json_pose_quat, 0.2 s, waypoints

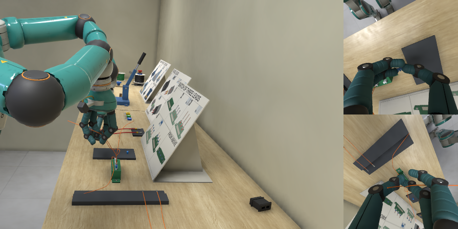R 430 -114 148, 9 14 -99, -85 53 0, 0, tips 0 0 144, 12 24 146, -12 5 147. L 420 113 75, -7 -2 -100, 44 90 -5, 1, tips 0 11 129, 12 -1 128, -12 -13 131. Base. Camera 421 -1020 435, 21 95 -22, 98 -19 9
{"right": {"position": [0.430, -0.114, 0.148], "rotation": [0.074, -0.481, 0.873, 0.040], "gripper": 0.000, "thumb": [0.000, 0.000, 0.144], "index": [0.012, 0.024, 0.146], "middle": [-0.012, 0.005, 0.147]}, "left": {"position": [0.420, 0.113, 0.075], "rotation": [0.030, -0.226, -0.973, 0.018], "gripper": 0.001, "thumb": [0.000, 0.011, 0.129], "index": [0.012, -0.001, 0.128], "middle": [-0.012, -0.013, 0.131]}, "base": [0.000, 0.000, 0.000]}

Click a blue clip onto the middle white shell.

{"right": {"position": [0.424, -0.143, 0.148], "rotation": [0.074, -0.485, 0.870, 0.040], "thumb": [0.000, 0.003, 0.143], "middle": [-0.012, -0.001, 0.145]}, "left": {"position": [0.421, 0.112, 0.075], "gripper": 0.000, "thumb": [0.000, 0.005, 0.125], "middle": [-0.012, -0.004, 0.127]}, "base": [-0.001, 0.000, 0.000]}
